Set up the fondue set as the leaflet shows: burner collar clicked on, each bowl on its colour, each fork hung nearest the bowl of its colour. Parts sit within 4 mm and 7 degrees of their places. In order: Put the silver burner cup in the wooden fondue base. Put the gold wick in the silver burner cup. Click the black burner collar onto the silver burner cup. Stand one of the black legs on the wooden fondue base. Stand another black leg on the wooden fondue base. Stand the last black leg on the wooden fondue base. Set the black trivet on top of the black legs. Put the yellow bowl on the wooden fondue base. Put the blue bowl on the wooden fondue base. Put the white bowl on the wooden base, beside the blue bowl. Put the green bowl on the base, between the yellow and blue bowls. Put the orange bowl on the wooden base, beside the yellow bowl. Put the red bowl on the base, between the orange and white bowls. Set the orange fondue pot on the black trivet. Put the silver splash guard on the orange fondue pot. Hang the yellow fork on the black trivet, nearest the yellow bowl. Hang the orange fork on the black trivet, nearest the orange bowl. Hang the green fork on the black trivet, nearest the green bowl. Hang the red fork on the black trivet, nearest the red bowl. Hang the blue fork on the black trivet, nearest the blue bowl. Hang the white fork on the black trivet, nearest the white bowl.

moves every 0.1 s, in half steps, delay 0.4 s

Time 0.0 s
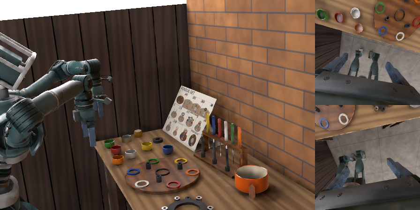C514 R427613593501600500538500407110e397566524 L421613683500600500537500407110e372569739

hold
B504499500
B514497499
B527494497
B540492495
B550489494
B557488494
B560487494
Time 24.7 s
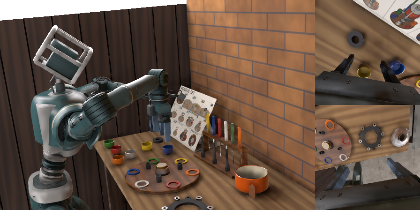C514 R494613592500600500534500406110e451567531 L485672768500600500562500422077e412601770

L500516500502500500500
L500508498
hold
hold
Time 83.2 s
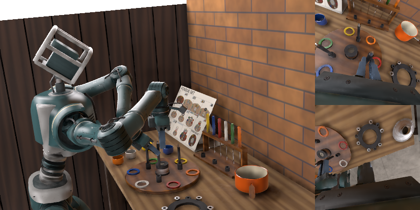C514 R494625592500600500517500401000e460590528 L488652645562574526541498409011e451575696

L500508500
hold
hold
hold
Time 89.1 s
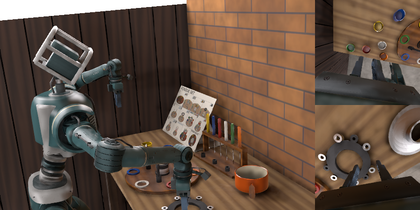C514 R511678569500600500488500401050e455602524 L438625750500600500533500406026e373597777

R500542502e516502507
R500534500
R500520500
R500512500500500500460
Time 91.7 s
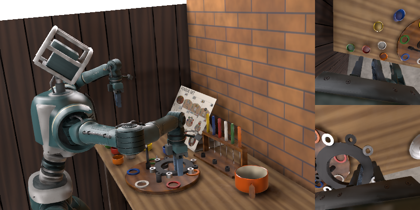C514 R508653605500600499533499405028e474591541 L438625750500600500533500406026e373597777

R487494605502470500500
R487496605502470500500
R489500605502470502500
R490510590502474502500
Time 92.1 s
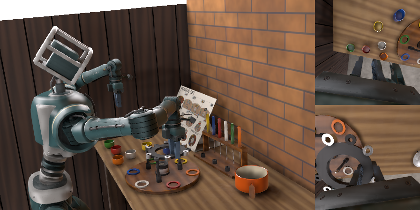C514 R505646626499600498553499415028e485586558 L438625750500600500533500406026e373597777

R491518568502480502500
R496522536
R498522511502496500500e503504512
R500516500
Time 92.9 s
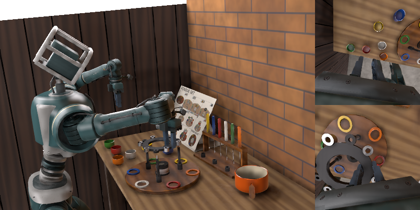C514 R502651655501600498576498435028e493586582 L438625750500600500533500406026e373597777

hold
hold
R501506504502504502500
R504514507505508503500
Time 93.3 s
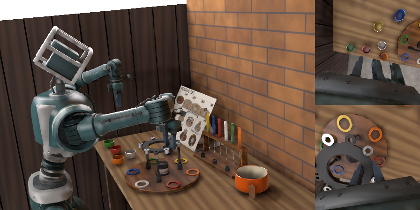C514 R502652655500600499576500435028e493587582 L438625750500600500533500406026e373597777

R503520505
R500520502
R498516500
R498512500502500500518
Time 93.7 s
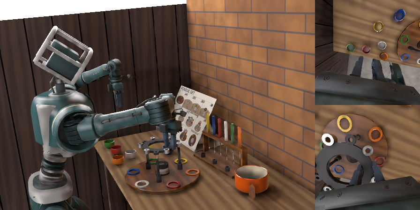C514 R502653655499600500574500433028e493588582 L438625750500600500533500406026e373597777

R500506500
R500502500500500502500
hold
hold
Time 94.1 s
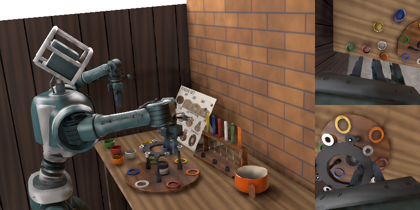C514 R502657656499600501573501432028e493590582 L438625750500600500533500406026e373597777

hold
R500480498 L512516499500498502540
R499460494 L525534501499494506540
R497448476 L541556501496492509540
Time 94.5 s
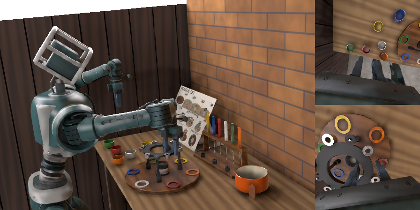C514 R502658656499600501573502432046e493590582 L438625750500600500533500406026e373597777

R495444452500502500500 L553572500494492512537
R492450428500504500500 L559578499494490512500
R490458410500506500500e470484412 L561580499494490512500
R488462402498506500500e463486408 L559580499494490512500
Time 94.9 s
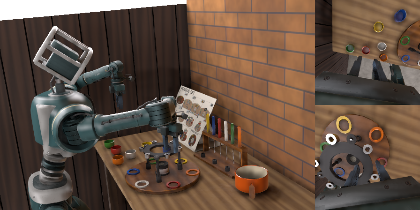C514 R502652655499600501573502432046e492587579 L441630750497600499536500407042e378598777

R488462402498506500500 L560578501494490512500
R488462402498506500500 L562578500494490512500
R488462402498506500500 L559580499496490511500
R488462400498506500500 L547576500496492509500e559524479
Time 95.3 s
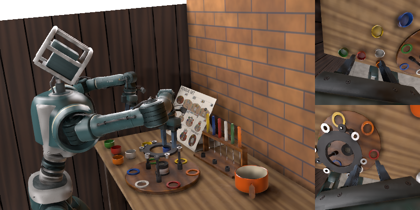C514 R500642638499600502571502430046e486583561 L454647749488599494542500409074e392602776

R488462402498506500500 L533566501497494507500e541520483
R488462402498506500500 L518548500e524518488
R489462404498506500500 L506532501e507510496
R491468422 L502514502e500502500
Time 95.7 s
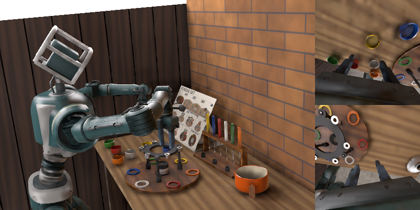C514 R498634617500600501568501427046e475585543 L467664749479597489549500413074e406608772

R492480446498502500500 L500506502
R498490472
hold
L500500500
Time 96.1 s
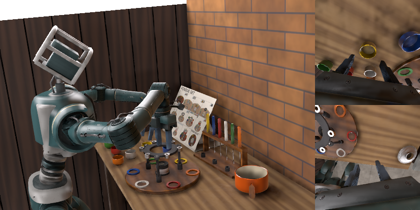C514 R495626597500600501565500424046e463590530 L470673749477596487550501414074e409611771

hold
R500500500
hold
hold
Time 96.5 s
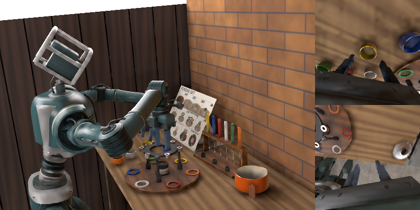C514 R494624592500600500564500423046e461591529 L470674750477597487550501414074e409611771

L500514500
L500528500
L500542502
L500548502498500500500
L498536500
L500520500500500500460
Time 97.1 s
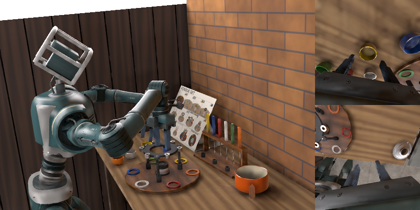C514 R494624592500600500564500423046e461591529 L470676750477597488550501414074e409612770

L500510500500500500460
L500506500500500500460
L500502500500500500460
L500500500500500500460
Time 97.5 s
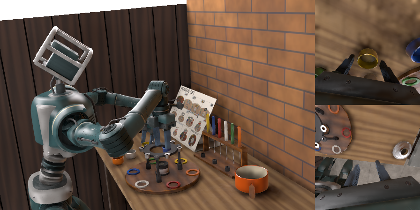C514 R494624592500600500564500423046e461591529 L470684750477596487551500414073e410615770

L500500500500500500490
L500500500500498500490
L500500500500498500490
hold
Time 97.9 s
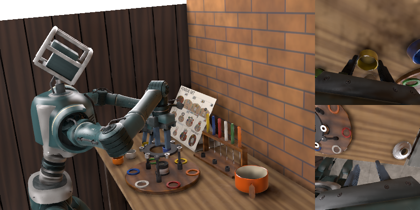C514 R494624592500600500564500423046e461591529 L470685750477596487550500414056e410616769

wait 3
L502478500
L505458495
L521446473502490498500
L538448448500482500500
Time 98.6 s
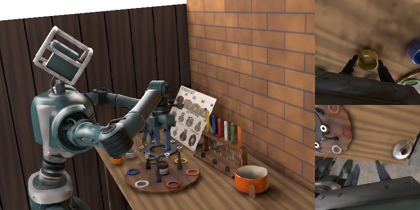C514 R494624592500600500564500423046e461591529 L470685750477596486551500414056e410616769

L552452431500476500500
L559462423500472500500
L562472418500470500500
L564480418500470498500
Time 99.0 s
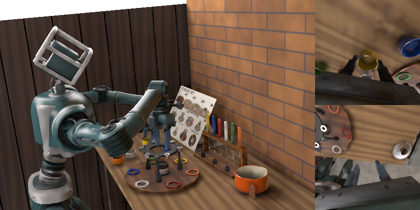C514 R494624592500600500564500423046e461591529 L474675744479597485557500418056e413612769

L563490416500472498500
L563496416500472500500
L565500414500472500500
L565500416502472498500
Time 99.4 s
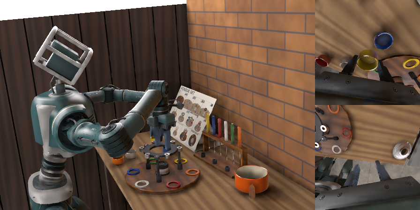C514 R494624592500600500564500423046e461591529 L487668727482597481573500432056e425612761

L565500416502470498500
L564500418500472498500
L552510431500476498500
L538520450500482498500
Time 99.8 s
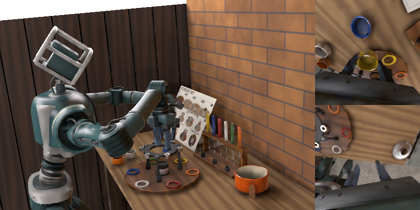C514 R494624592500600500564500423046e461591529 L501668709486597478586501449056e438612748

L519526477
L507526494
L500518500
hold
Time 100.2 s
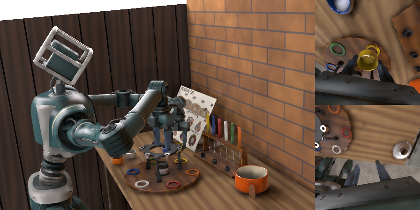C514 R494624591500600500564500423046e461591529 L512670694491597476594500465056e447613734

L500500500
hold
hold
L500500500
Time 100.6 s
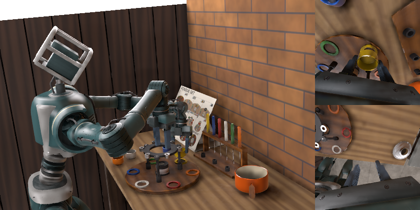C514 R494624592500600500564500423046e461591529 L513674693491597476594500466056e447615733

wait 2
L499508496
L501518494
L501524494498500502500
L501526496
L500522498
L500514498500500500515
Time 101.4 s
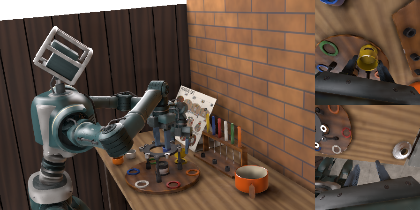C514 R494624592500600500564500423046e461591529 L513676692491597476594500466056e448616732

L500508500
hold
hold
hold
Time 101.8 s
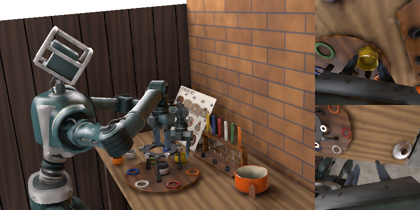C514 R494624592500600500564500423046e461591529 L513680692490596475594501466057e448618730

hold
L500482500
L498464502502500500503
L495452515505500497500
L490452529511504493500
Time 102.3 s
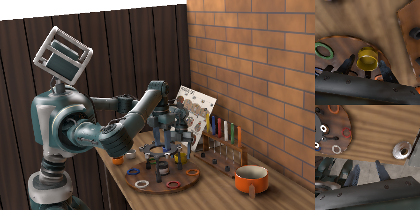C514 R494624592500600500564500423046e461591529 L513681691490596475594501466071e448619730

L483468551520506489500e482464547
L477486569528508488500
L474494576530508487500
L474496578532508487500
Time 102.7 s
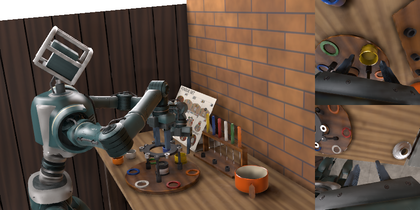C514 R494624592500600500564500423046e461591529 L512672695492598479594500465074e447614735

L476494577531510485500
L474494576531510485500
L474492576532508487500
L476494575532508487500
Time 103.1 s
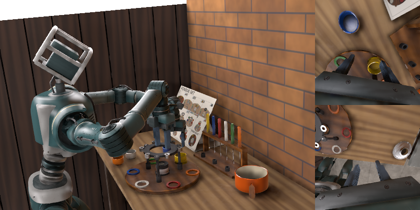C514 R494624592500600500564500423046e461591529 L507669710502600502591499459074e440607746

L479504562526508488500
L483516545519506492500
L491522525511502495500
L498524509
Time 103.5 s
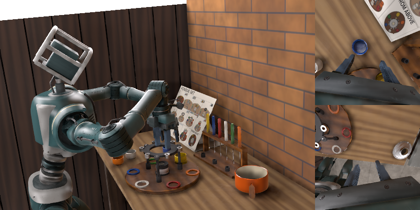C514 R494624592500600500564500423046e461591529 L501668727514596524588499453074e432603756

L500518500
hold
L500502500
hold
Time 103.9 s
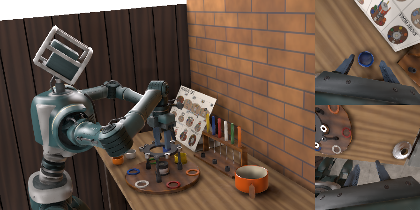C514 R494624592500600500564500423046e461591529 L499672733519593533587499451074e429604758

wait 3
L500514500
L500530500
L498544500500500502500
L498548498
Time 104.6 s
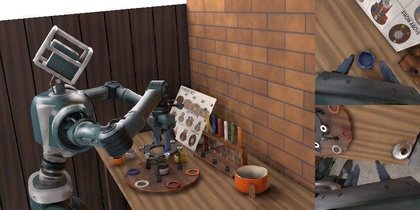C514 R494624592500600500564500423046e461591529 L499673733519593533587500451074e430605758

L498536500
L500520500500500500460
L500510500498500500460
L500506500500500500460
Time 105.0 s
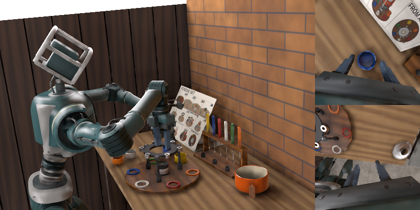C514 R494624592500600500564500423046e461591529 L499682733518593533587501451074e430609757

L500502500500500500460
L500500498500502500460
L500500500500500500490
L500500500500500500490
